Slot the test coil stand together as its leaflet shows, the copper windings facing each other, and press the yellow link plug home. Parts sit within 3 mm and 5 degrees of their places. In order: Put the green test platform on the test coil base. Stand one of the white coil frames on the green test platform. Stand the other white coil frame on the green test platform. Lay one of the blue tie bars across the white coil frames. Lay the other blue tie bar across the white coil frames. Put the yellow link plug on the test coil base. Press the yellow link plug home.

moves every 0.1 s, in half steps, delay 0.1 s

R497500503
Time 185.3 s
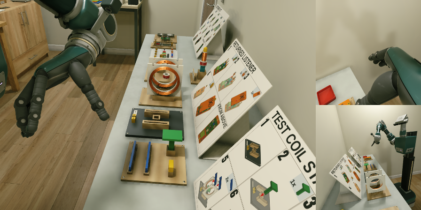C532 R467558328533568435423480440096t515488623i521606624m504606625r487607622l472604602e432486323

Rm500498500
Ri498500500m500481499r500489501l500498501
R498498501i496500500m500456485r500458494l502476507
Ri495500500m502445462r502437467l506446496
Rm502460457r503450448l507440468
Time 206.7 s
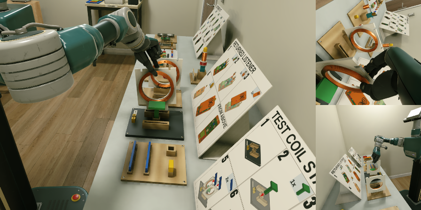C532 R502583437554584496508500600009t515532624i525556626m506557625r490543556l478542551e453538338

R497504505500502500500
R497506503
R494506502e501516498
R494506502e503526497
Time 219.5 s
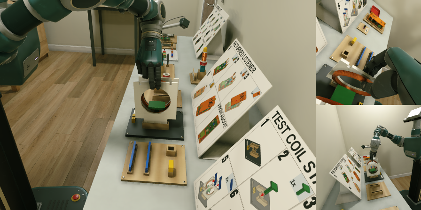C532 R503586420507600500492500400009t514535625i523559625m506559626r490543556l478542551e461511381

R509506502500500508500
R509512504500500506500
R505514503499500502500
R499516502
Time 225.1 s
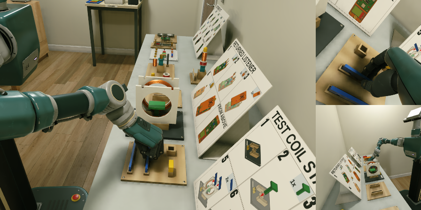C532 R499625379500600500600500494001t515539624i523555625m506554626r490540562l479540556e428550316

R497450503499500498500
R498422507500500492500r500501497l500501498
R500404515498500486500
R505398526499500484500
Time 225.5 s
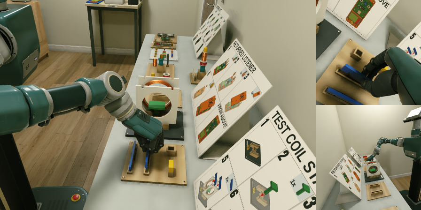C532 R498618379501600500600499493001t515539624i524555625m506555626r491540559l479540554e426548315

R508398535499500482500r499501499l500501499
R511402547498500480500e521466517
R515406558498500480500e534456525
R521414567499500482500m499491495r500501499l500501499e545452535
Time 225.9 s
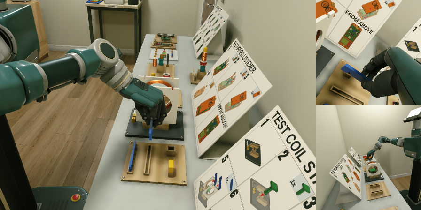C532 R500598384514599500599486493001t515539624i524555625m506555626r490542557l478541552e427543316

R524424576499500484500
R528436583499500490500
R531446593499500498500
R535462598500500508500
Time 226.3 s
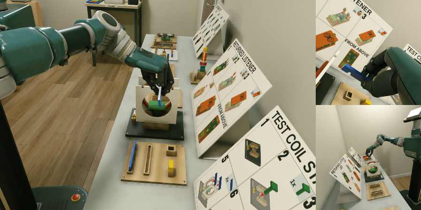C532 R506581398526597499596474493001t515539624i524555625m506554625r490542556l478542551e439533326

R538478602501500518500
R537502593502500529500
R534520582502498535500e556488586
R521536552502498529500
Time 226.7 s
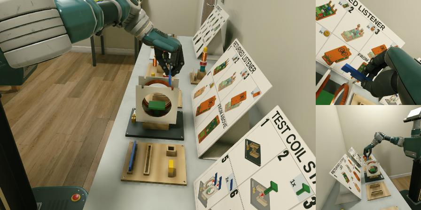C532 R515575420514599499599486493001t515539624i524555625m506554625r490543556l478542551e454526344

R507536523503500516500
R497524503
R498508499501500502500
hold
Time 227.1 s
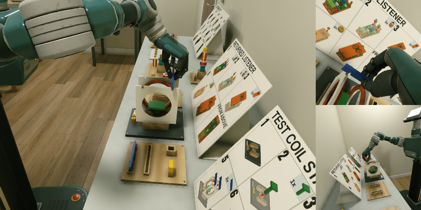C532 R517581427500600501600500493001t515539624i524555625m506554625r490543556l478542551e459527352

hold
hold
hold
R497500503499498496500
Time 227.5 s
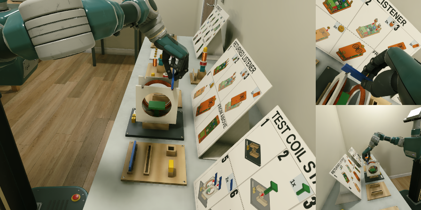C532 R517582426499600501600501494001t515539624i524555625m506554625r490543556l478542551e459527352

R497502505496498493500
R497504505496498493500
R497506505496498495500
R499506502
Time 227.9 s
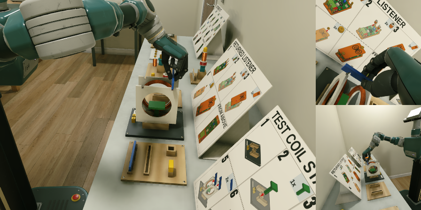C532 R517582427503600499600497495001t515539624i524555625m506554625r490543556l478542551e459527352

R498508501
R498510501t502516494
R497512503
R497514503
